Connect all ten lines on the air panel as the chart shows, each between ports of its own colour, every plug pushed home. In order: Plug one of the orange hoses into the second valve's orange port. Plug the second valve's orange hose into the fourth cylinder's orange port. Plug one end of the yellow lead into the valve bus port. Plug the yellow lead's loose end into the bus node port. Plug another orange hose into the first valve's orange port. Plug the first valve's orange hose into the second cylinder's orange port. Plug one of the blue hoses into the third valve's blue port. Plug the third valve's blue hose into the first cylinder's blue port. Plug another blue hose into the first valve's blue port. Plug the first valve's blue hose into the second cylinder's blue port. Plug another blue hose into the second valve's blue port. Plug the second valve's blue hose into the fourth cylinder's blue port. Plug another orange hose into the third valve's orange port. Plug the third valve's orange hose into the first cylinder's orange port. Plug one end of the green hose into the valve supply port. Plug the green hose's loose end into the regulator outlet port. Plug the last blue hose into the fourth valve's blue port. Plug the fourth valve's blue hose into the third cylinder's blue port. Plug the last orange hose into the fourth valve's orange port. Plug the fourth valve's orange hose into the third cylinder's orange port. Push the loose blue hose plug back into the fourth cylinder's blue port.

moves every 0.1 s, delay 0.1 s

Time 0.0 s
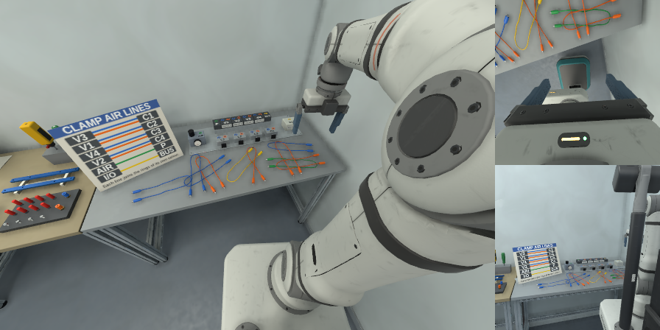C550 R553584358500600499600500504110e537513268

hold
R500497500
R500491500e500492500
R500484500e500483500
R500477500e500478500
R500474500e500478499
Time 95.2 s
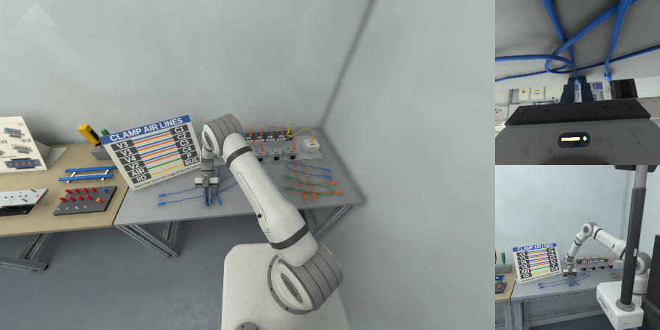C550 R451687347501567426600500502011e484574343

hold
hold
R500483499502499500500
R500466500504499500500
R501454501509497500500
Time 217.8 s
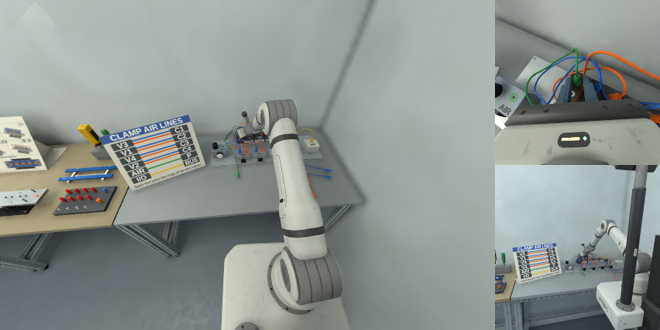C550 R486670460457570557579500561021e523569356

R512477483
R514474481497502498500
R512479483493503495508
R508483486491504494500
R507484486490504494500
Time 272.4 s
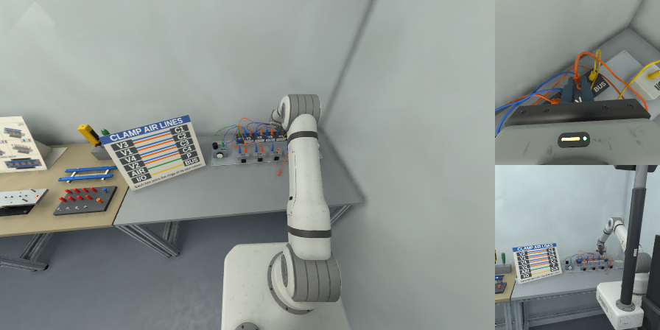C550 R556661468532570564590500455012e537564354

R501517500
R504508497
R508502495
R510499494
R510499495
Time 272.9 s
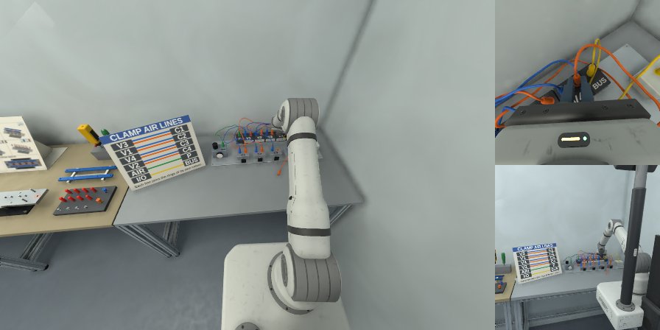C550 R558668467532570564590500456012e538568356

R510500495
R508501495
R501499499
R492498504
R488498506
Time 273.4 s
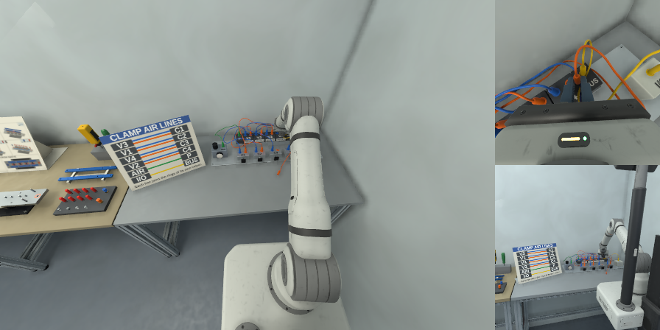C550 R561667465532570564590500456012e540566356

R488498506
R492499504
hold
R500499500
hold
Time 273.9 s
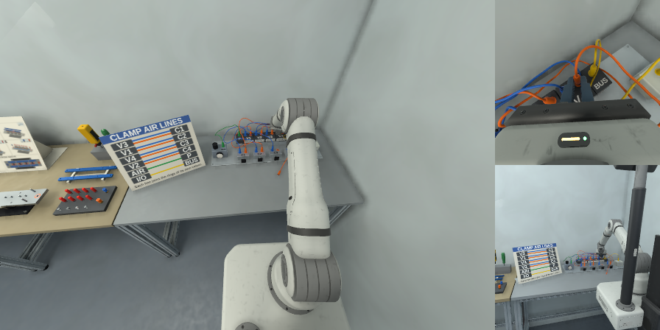C550 R557667467532570564590500455012e537568356

hold
hold
R499501502
R497501503
R497502502
R499502500
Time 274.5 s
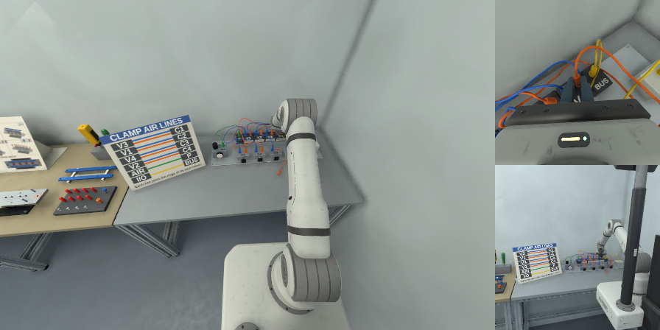C550 R556667468532570564590500455012e537568357

R503501498
R506500497
hold
R500499500
hold
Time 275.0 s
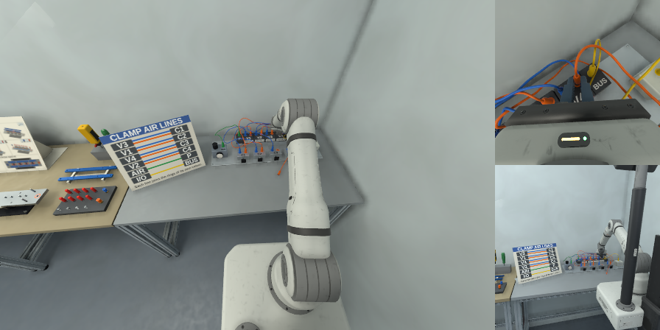C550 R557668467532570564590500455012e538568357

hold
R501501500
R500504500
R500507500
R500511500
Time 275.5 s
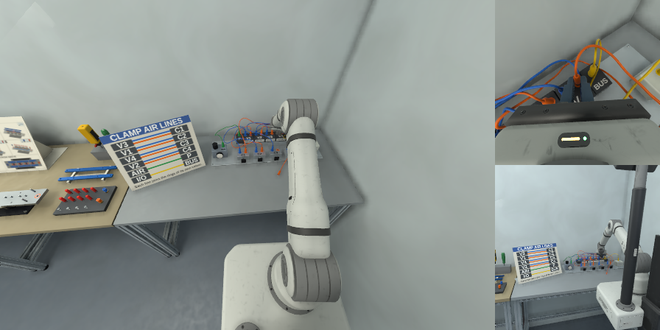C550 R557668468532570564590500455012e538568357

R500514500
R500517500
R500518500498500501500
hold
R500506500
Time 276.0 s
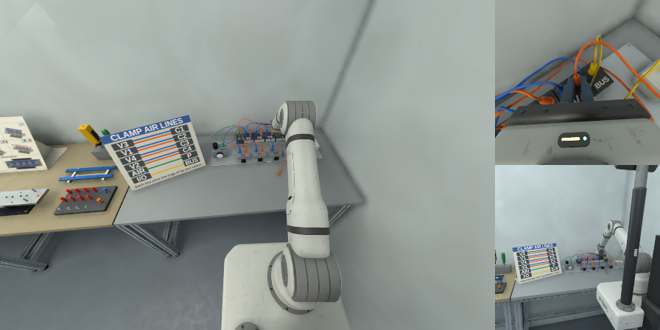C549 R557670468533568565589500455012e538571359

R500498500
R500497500
hold
R500497500
hold
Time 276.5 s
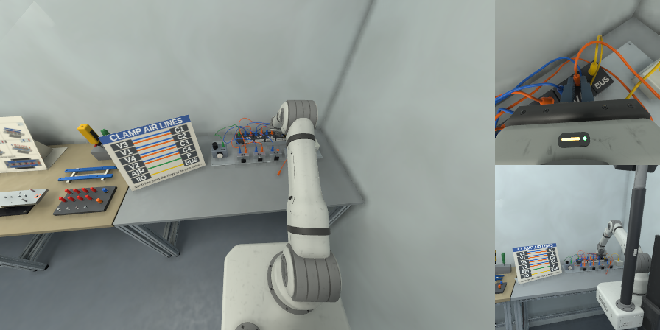C550 R557670467532570563589500455012e538570357

hold
R500498500
R500499500501500500510
R500500500
hold
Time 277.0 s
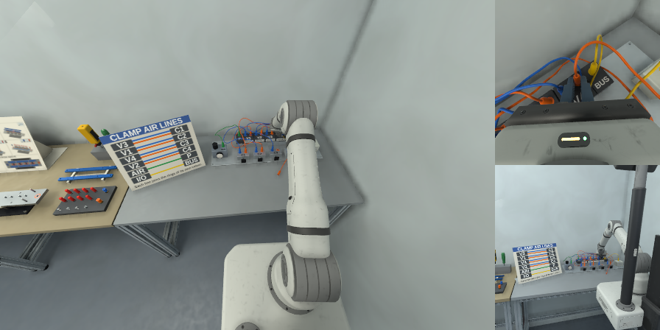C550 R557670467532570564589500455013e538570357

hold
R499499498
R495488489
R490475479499500500507
R487467470495500502500
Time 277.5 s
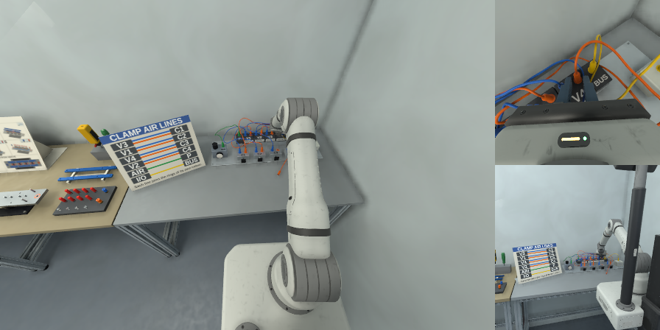C550 R556667464532570564589500455026e537567356

R486470465491500505500
R487478460487500507500
R489487455485500507500
R492496454483500508500
R495504456482501509500
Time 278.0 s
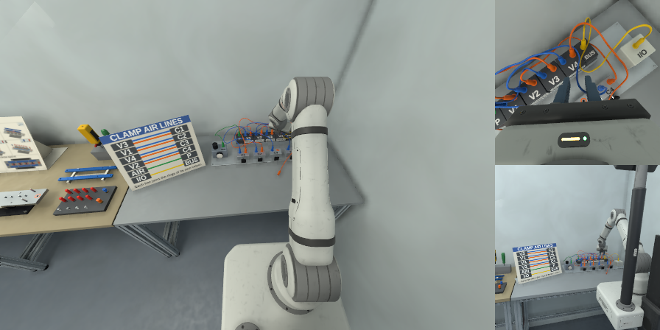C550 R550655444525584549589500455029e536549344

R497509460481501510500
R497511463481500510500
R498511466481500510500
R498512467481500510500
R499512469482500509500
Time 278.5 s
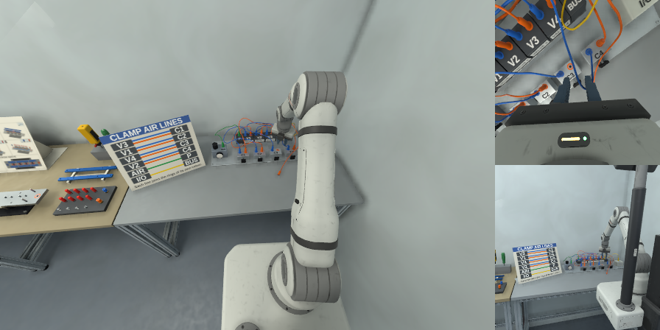C550 R548660425509598519589500455029e539544340

R499511469482500509500
R498511469481500509500
R498511468480501510500
R500511474481501509500
R501514477481501509500
